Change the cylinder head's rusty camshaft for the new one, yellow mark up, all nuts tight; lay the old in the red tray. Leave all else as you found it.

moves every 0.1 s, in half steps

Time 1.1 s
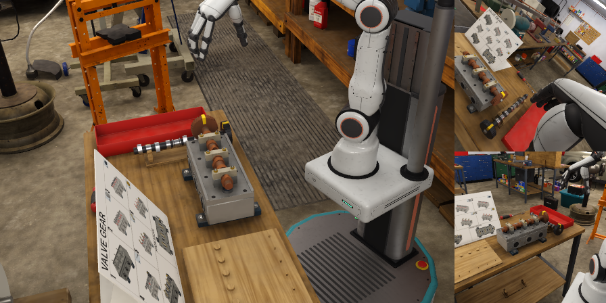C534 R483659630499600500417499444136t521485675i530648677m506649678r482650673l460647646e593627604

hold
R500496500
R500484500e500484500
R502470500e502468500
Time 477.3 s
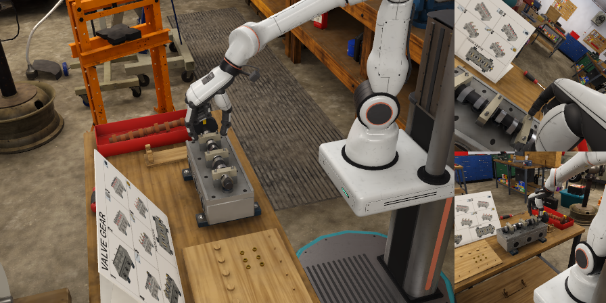C534 R471699572500600500403500475042t522523677i521609678m509564589r485561579l469559572e597597578

R500464500t500493500i500508500m500499508
R502452500i500506500m500499508r500497509l501497507
R502448502t500498500m500500509r500498506l501498504
R502466502m500499508l501498508
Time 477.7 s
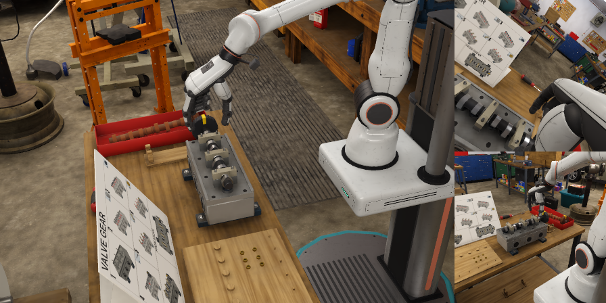C534 R471690572499600500403499475051t522516677i521616678m509563598r486558587l469557578e601597578

R500488500m500499507r500500503
Rm500499505l501499506
Rr500500503l501500503
Rr500500503l501500502
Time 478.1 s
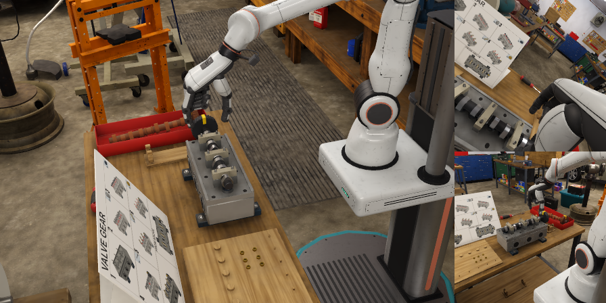C534 R471688572500600500403500475051t522516677i521616678m509562605r486558590l469555584e601597578

Rr500500503
Ri500502500
Rt500493501i500510501
Rt500481501i500521501
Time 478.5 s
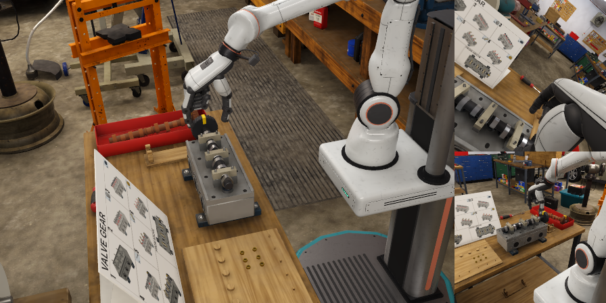C534 R471688572500600500403500475054t522515677i521619678m509562605r486558593l470556585e601597578

Rt500477500i500523500r500500501
Rt500477498i500521497
Rt500485497
hold
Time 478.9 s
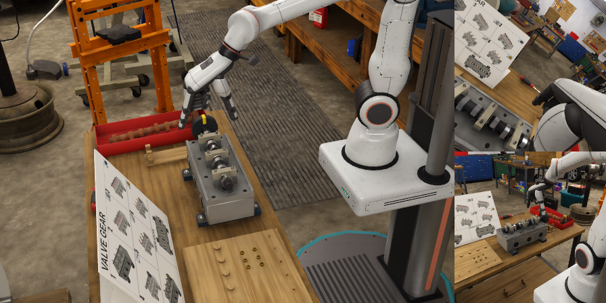C534 R471688572500600500403500475094t522487676i521645677m509562605r486558593l470556585e601597578

hold
hold
hold
hold
R510502466500498500500t500510502i500495501
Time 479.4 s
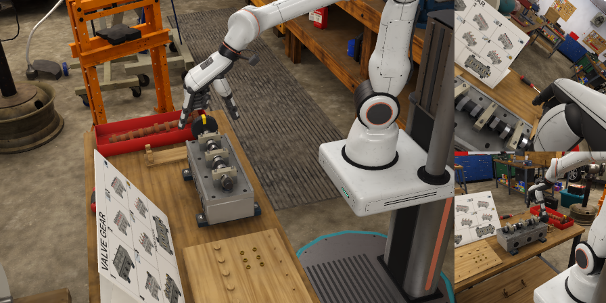C534 R471688572500600500403500475097t521484675i521645677m509562605r486558593l470556585e601597578

R518504430500494500500t500516502i500489501
R524506408500492500500t500515501i500490500
R524506404500492500500t499510500i500493499
R526508400500490500500t499509499i500494499
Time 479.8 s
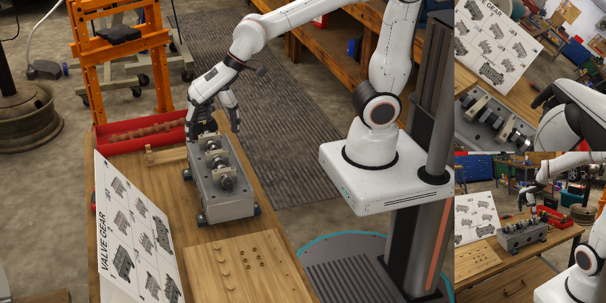C534 R475690554500600500404500470074t522501677i521632678m509562605r486558593l470556585e604597580

R526510398498490500500t500511500i500489500
R526508398498490500500t500511500i500489500
R526508400498490500500t500511500i500489500
R526508398496492500500t500510499i500489497
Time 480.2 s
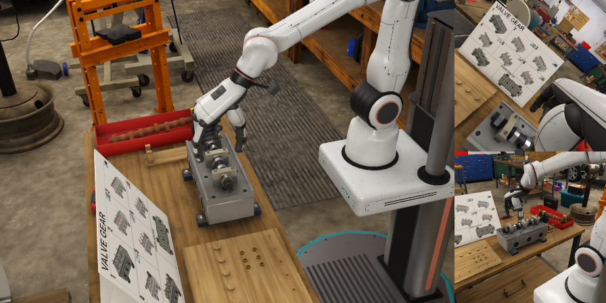C534 R481692532500600501407500463055t521514677i521620678m509562605r486558593l470556585e602597582

R526508400496492500500t500509495i500489491
R526508402496490500500t501509490i501488483
R526512402498490500500t501509483i502488482
R524532410498490500500t500505488i502489487
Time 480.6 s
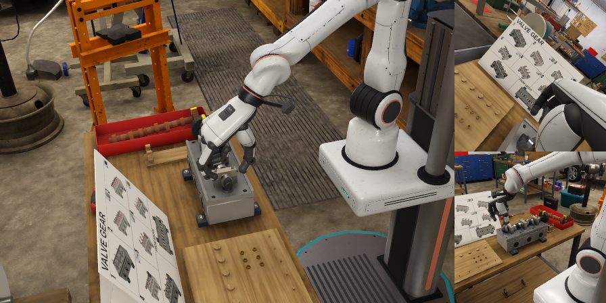C534 R486694510500600501409500458034t522527667i522603662m509562605r486558593l470556585e596597581

R520554420496490500500t501503491i502490495
R516576436496490498500t501507494i501491499
R514586448496492498500t502512495i501488500
R512592452496492500500i501493500
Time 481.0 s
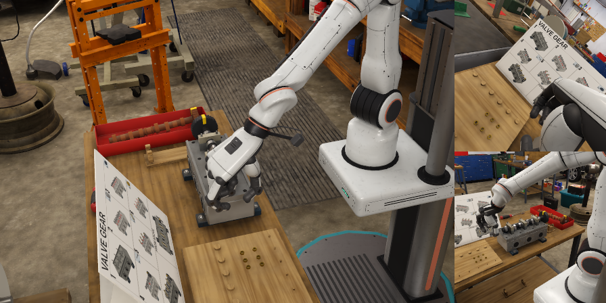C534 R490709495501600501413501451019t523535656i524591657m509562605r486558593l470556585e586597573

R512588456496492502500t501507499i501495500
R510578472498494500500t501505500i501497500
R506564486t500508500i500497500
R502536498t500498499i500498499
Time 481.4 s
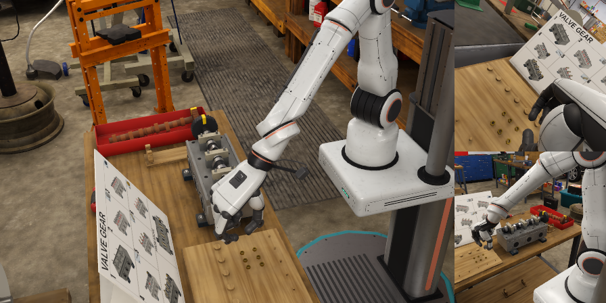C534 R492727487501600501415501448007t524544655i526585657m509562605r486558593l470556585e577599564

Rt500501498i500495498m500500498r500500498l500500498
R500498504498500502500t500502500i500499500m500500501r500499501l501500500
Rt500505500m500500501
Rt500501501l500500501
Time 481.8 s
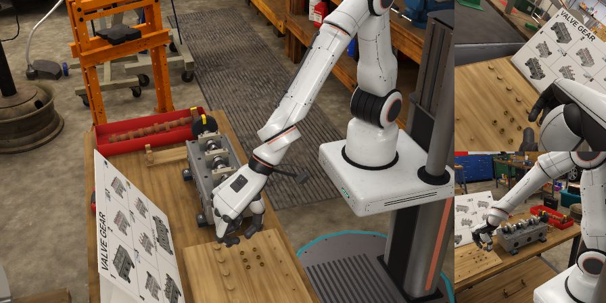C534 R492728487500600500415500447004t524547654i526583657m509561605r486557594l470555584e577600564

R500498504t500503499i500497499m500500499r500501498l500500499
Rt500502500i500501500m499500500r500501500l500500501
R500500502500496500500t500502499i500498499r500500499l501500500
R500506500500488500500t500501500i500501500r500500501
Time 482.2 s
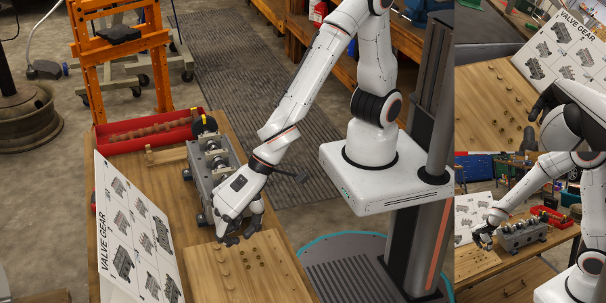C534 R492728487500600500416500446001t524549654i526583656m509561605r486557593l470555585e577600564

R500510500500482500500i500501500
R500508500500484500500t500500501
R500506498498486500500
R502506498498488500500
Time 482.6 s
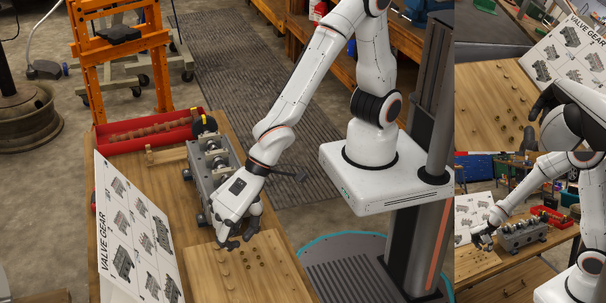C534 R492730486500600500423500437002t524549655i526584656m508562605r486557594l470555585e574600563

R502506500500488500500
R502506500500488500500
R500506500498488500500
R502508500498486500500
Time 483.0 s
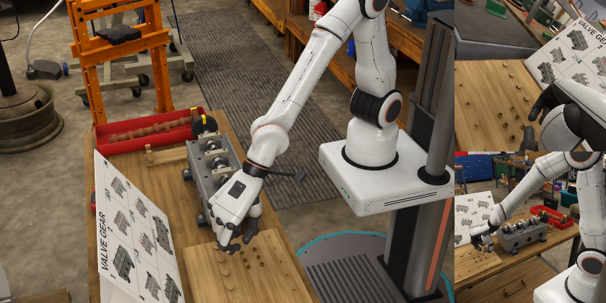C534 R492732486500600500429500430002t524549655i526584656m508562605r486557594l470555585e573601562

R502512498500486500500
R500518498500488500500
R500518500498492500500
R500514502
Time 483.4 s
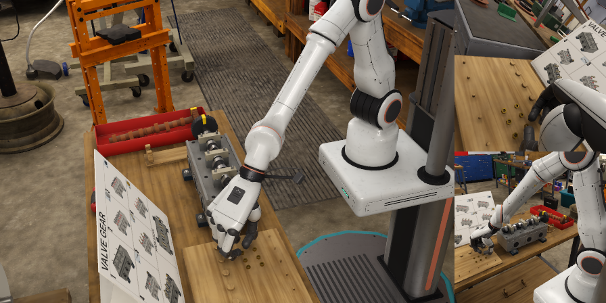C534 R492736486500600500435500424002t524549655i526584656m508562605r486557594l470555585e569602561

R502510502
R502504502500500500500
hold
hold
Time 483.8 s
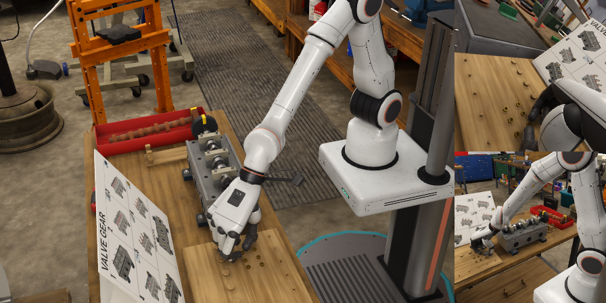C534 R492738486500600500435500424002t524549655i526584656m508562605r486557594l470555585e568602560

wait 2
Rt500505500i501496500
hold
Rt500505500i501495500
Rt500504500i500495500
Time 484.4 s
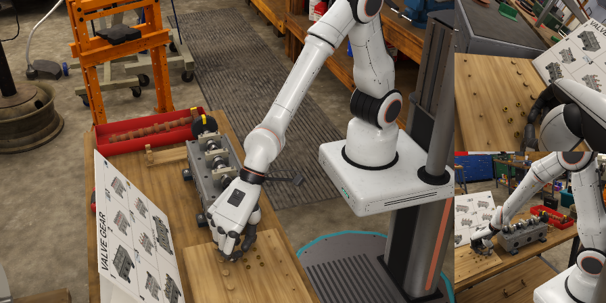C534 R492738486500600500435500424000t524554655i527580656m508561605r486557594l470555585e568602560

Rt500503500
Rt500501499i500499499m500500499r500500499l500500499
Ri500499498m501500496r500500496l500500497
Rt501501498m501500495l500500496
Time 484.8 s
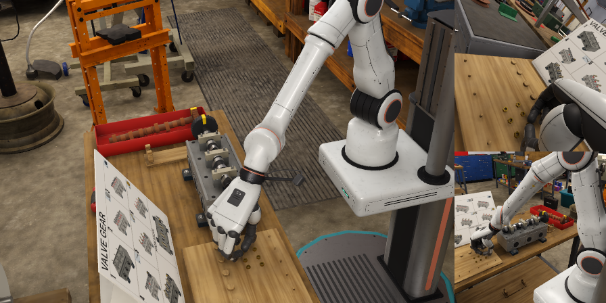C534 R492737486500600500435500424000t524554655i527579656m508562604r486557592l470556584e568602560

R500494500t501503498i500497499r500500496
R500484500m500500496r500501497l501501497
R498466504500496500500
R492450510500490500500t500503499m500501497r500501497l500501498
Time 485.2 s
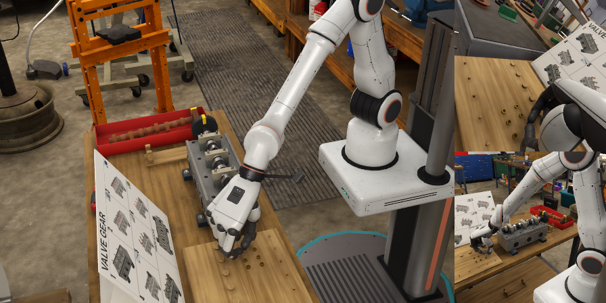C534 R492734485500600500436500423000t525554654i526579657m509562598r486558588l470556579e570602561

R476434518500480500500
R460420528500468498500
R450410534500460498500
R446408536500456498500
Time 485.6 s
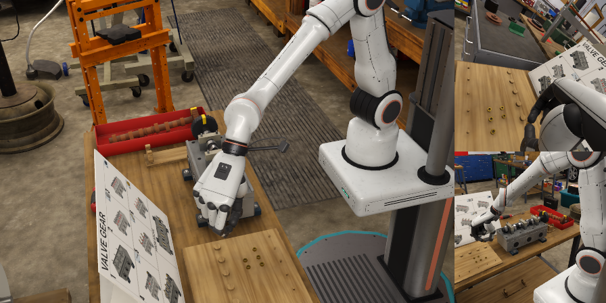C534 R484718490499600500455499411000t524554655i526579657m509562597r486558586l469557578e571600566

R446408538500454498500
R446408540500454498500
R448420550500454498500
R450442570500452498500
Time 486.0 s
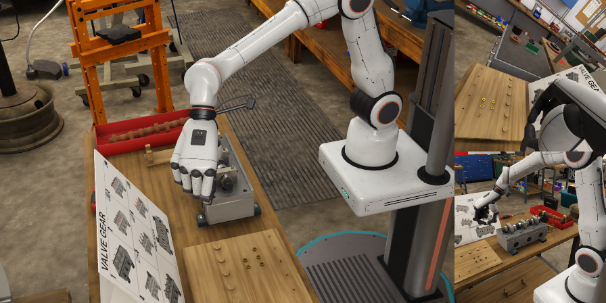C534 R473698499499600499488499401000t524554655i526579657m509562597r486558586l469557578e564602568

R454466590500452496500
R460486602500454496500
R468498606502454498500
R478500608502452498500
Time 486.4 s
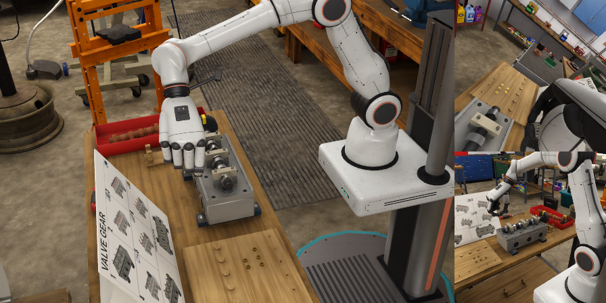C534 R464694520498600499524499403000t524554655i526579657m509562597r486558586l469557578e551608571

R498500606502454496500
R522502604504456496500
R536502588504460498500
R536506570504468496500
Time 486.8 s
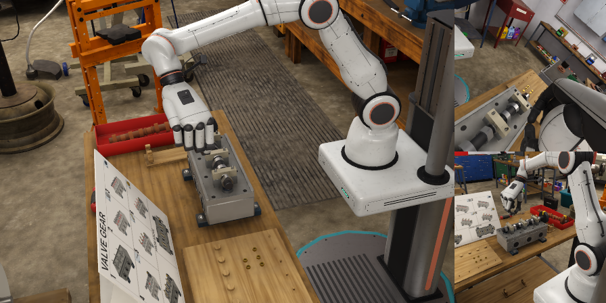C534 R467694541498600498554500416000t524554655i526579657m509562597r486558586l469557578e547610575

R526514544504478496500
R514520522502488496500
R506518508
R504510504
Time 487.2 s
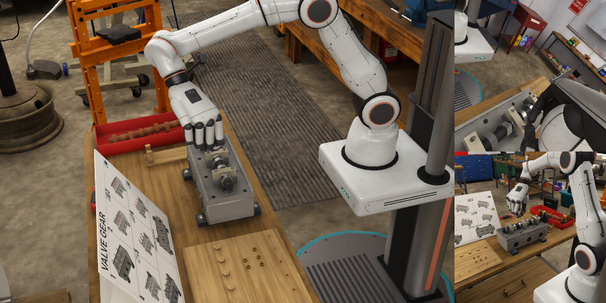C534 R470698547499600498562499422000t524554655i526579657m509562597r486558586l469557578e546610576

R504502502502500498500
R504498500
hold
hold
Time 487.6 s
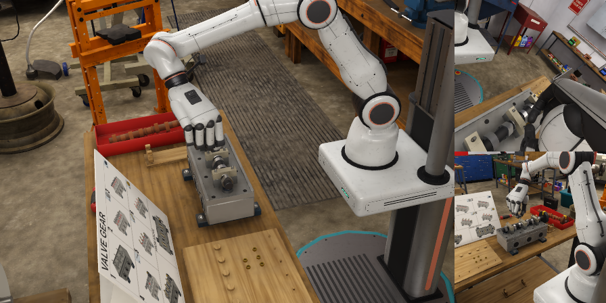C534 R471698548500600500562499422000t524554655i526579657m509562597r486558586l469557578e546610576

hold
R500502500
R500504498
R500504498
R502504500
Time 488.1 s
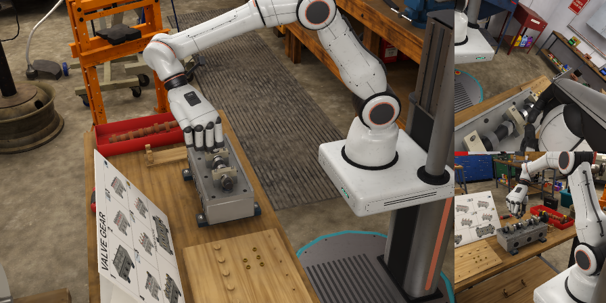C534 R470699547500600500562499422000t524554655i526579657m509562597r486558586l469557578e545611576

R502506500
R502506500
R502506502
R502506502
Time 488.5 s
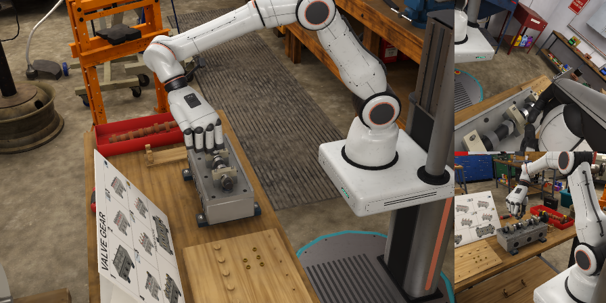C534 R470701547500600500562499422000t524554655i526579657m509562597r486558586l469557578e545611576

hold
hold
hold
R502500502500516502500t500504499i501497499m500500499r499501499l501500499
